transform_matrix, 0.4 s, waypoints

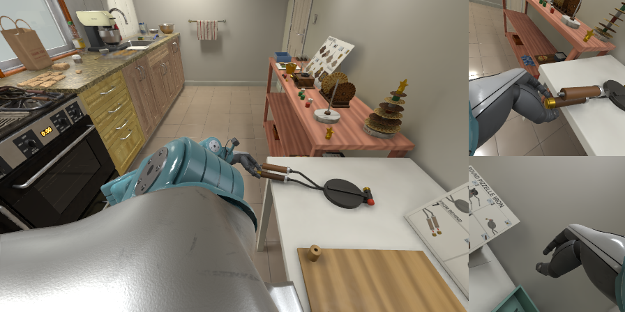R 624 -241 290, 49 11 -87, 84 19 50, 12, tips 15 28 124, 15 67 126, 6 44 74. L 286 606 24, 65 -53 -55, -43 -85 31, 19, tips 15 -23 124, 15 -71 125, 6 -43 74. Base. Head 80 39. Camera 95 84 543, 14 77 -62, 98 -18 0
right matrix: -0.225 0.844 0.487 0.624 0.974 0.195 0.112 -0.241 0.000 0.500 -0.866 0.290; gripper: 0.012; thumb: 0.015 0.028 0.124; index: 0.015 0.067 0.126; middle: 0.006 0.044 0.074
left matrix: 0.631 -0.431 0.645 0.286 -0.033 -0.846 -0.532 0.606 0.775 0.315 -0.548 0.024; gripper: 0.019; thumb: 0.015 -0.023 0.124; index: 0.015 -0.071 0.125; middle: 0.006 -0.043 0.074
base: 0.000 0.000 0.000
head: 1.390 0.674

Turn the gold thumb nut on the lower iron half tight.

right thumb: 0.015 0.028 0.125; index: 0.016 0.067 0.126
left matrix: 0.841 -0.210 0.499 0.287 0.380 -0.429 -0.820 0.607 0.386 0.879 -0.281 0.022; thumb: 0.015 -0.024 0.124; index: 0.015 -0.070 0.125
head: 1.389 0.675
